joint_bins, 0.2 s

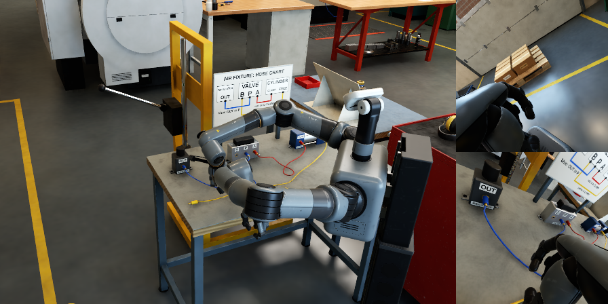R joints 99 34 -95 67 -96 102 -45, 600 -90 74, 3 3 -100, 7 -100 -3, 12, tips 17 26 108, 26 66 109, 6 44 75, -13 40 67. L joints 99 73 -101 116 -63 103 27, 352 200 99, 3 1 -100, 87 -49 2, 13, tips 17 -26 108, 26 -67 109, 6 -43 75, -13 -40 67. Torso joints 597. Base. Camera 57 1385 1070, 28 -83 -48, -94 -33 3

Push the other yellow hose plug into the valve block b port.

127 96 128 89 121 119 102 33 128 128 128 128 128 128 128 128 128 128 128 128 128 128 128 128 128 128 128 34 128 128 128 128 128 128 128 128 128 128 128 128 128 128 128 128
